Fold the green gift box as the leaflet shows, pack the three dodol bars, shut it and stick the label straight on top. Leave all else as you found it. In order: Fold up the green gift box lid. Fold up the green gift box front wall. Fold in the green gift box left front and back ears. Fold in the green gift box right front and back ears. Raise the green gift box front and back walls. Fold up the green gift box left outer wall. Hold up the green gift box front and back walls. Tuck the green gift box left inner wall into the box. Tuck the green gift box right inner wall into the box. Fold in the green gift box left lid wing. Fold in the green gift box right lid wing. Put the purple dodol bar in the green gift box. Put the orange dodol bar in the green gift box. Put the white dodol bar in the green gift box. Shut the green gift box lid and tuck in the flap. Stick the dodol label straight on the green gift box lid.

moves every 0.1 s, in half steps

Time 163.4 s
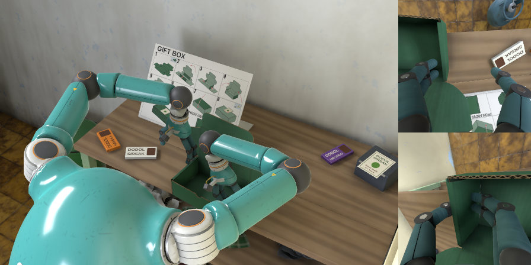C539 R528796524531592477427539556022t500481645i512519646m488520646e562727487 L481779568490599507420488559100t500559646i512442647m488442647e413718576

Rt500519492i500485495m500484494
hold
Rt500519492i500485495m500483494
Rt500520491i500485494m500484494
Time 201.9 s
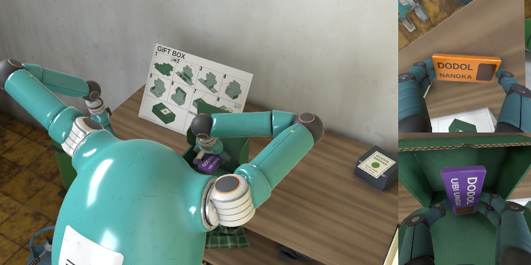C539 R512781563516590540413493549048t500466645i512533647m488528646e576717523 L414805611513599505452502588110t500566645i512439646m488439647e358704571

R494512499 L500488500
R490526499 L498472500
R492542499 L500452500i500510501
R498554500 L500444500
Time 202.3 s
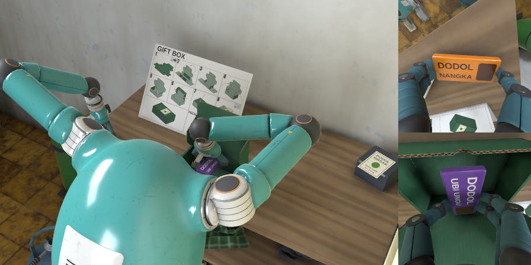C539 R511786563516590540413493549048t500466645i512533647m488528646e574721525 L414800611513599505452502588110t500567645i512439646m488439647e357702569

R500562498e500538502 L500462500
R500560498e498534502
R500546500e498524502
R500530500e500520500 L500500500
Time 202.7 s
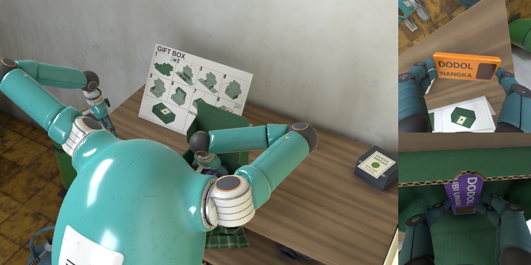C539 R511799563516590540413493549048t500466645i512533647m488528646e574728525 L414795611513599505452501588110t500567645i512439646m488439647e356701567

R498520500e500516500
R498520498e500514500
R500512500
hold
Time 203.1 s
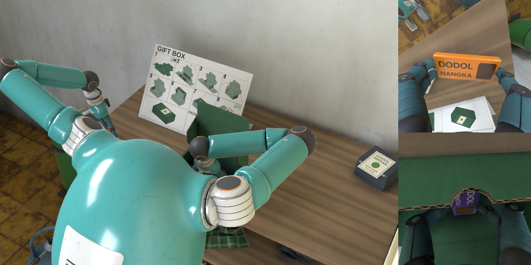C539 R511803563516590540413493549048t500466645i512533647m488528646e573731525 L414795611513599505452501588110t500567645i512439646m488439647e356701567

R500500500
hold
Rt500506499i500494499m500498500 L506498497
Rt500502500i500498500m500499500 L535486476
R500498500t500499500i500501500m500501500 L568470453
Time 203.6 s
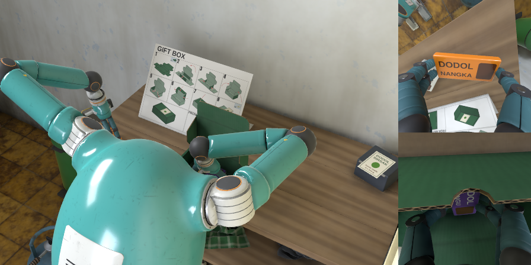C539 R511803563516590540413493549049t500465646i512534647m488528646e573731525 L419793608513599505452501588110t500567645i512439646m488439647e356701567

R500486500t500498500i500502500m500502500 L585462445
R500468500t500497500i500503500m500504500 L586462449
R500444500t500496500i500504500m500506500 L589462458500498500500
R500424500t500488500i500512500m500516501 L593462464498496500500
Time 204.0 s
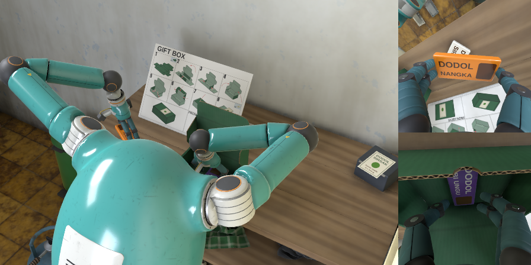C539 R511793563516590540413493549056t500461646i512537647m488532646e574727525 L438784597512599506451501587110t500567645i512439646m488439647e361704574

R502416500t500490500i500510500m500515501 L596462466498494498500
R505416494498500502500e510438487 L596466466500492498500e569522568
R515424470491498509500 L595474460500488500500e581520571
R530434445482498518500 L594480452498486500500e593516567
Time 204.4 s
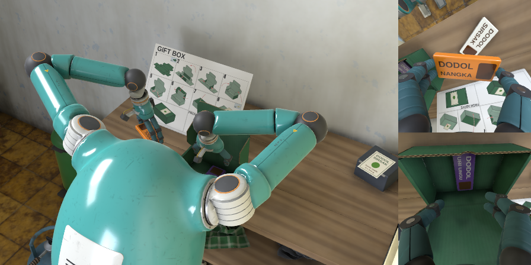C539 R513776559511593536413491549076t500453646i512546647m488545647e578714521 L459778589512599507445501583110t500567645i512439646m488439647e376709589

R547438439477500522500 L591488442498486500500e602516562
R557440444478500520500 L584492435500486500500
R568444451480500518500 L580494428500484498500
R579456459482500516500m500501500 L577500424498484498500
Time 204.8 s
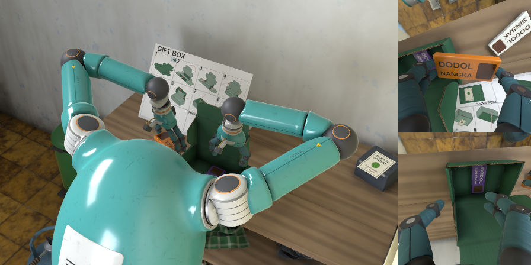C539 R526763547497598522415486550076t500453646i512546647m488546647e592708499 L477776574511599508436501577110t500567645i512439646m488439647e400713601

R586464465484500514500 L575500424498482500500
R590476468484498514500 L577504426498480500500
R594492470484498514500 L585510439498478500500
R593508476484500514500 L591514460498476500500e620506487
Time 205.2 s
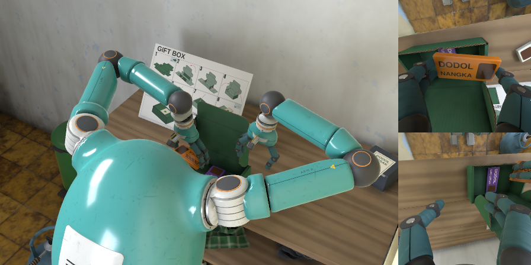C539 R546759539485598511416482552077t500453646i512546647m488546647e600708475 L495778560510599509425501566110t500567645i512439646m488439647e429716604

R588518488484500514500 L588516490500476498500e592508484
R577520499485498512500 L575516514500478498500
R558516504487498509500 L554514524498484500500
R540508506491500507500 L536508522500488500500
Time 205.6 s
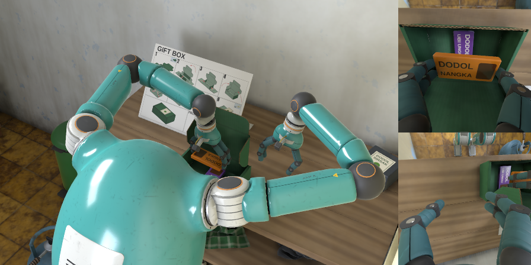C539 R562763538476597500418480553077t500453646i512546647m488546647e601710467 L510781563508599510416501554110t500567645i512439646m488439647e445719601

R522506504 L519506512
R508504501
L500498500500500498500
R500500500500500500500 L500498500
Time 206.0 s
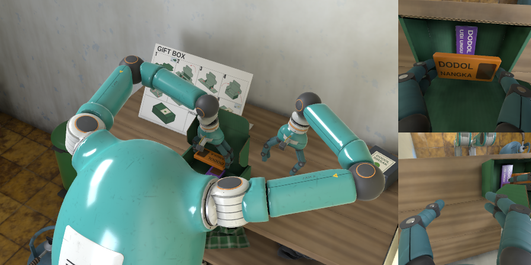C539 R564764539475597499418479553077t500453646i512546647m488546647e601711467 L511782563508599511415501552110t500567645i512439646m488439647e446719600

hold
hold
hold
L500524500
L500550500500502500500
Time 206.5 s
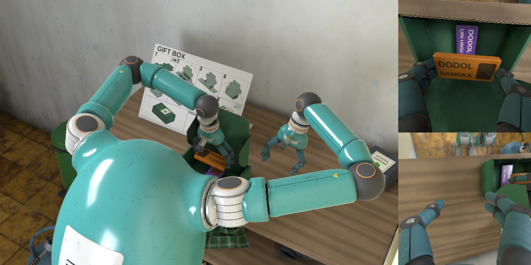C539 R564764539475597499418479553077t500453646i512546647m488546647e601711467 L511784563509599511415501552110t500567645i512439646m488439647e446720600

L500562500
L500560500
L500548500
L500534500
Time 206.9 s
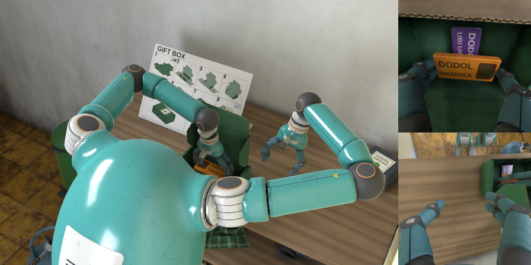C539 R564764539475597499418479553077t500453646i512546647m488546647e601711467 L511796563509599511415501553110t500567645i512439646m488439647e447728600

L500524500
L498522500
L500512500
hold
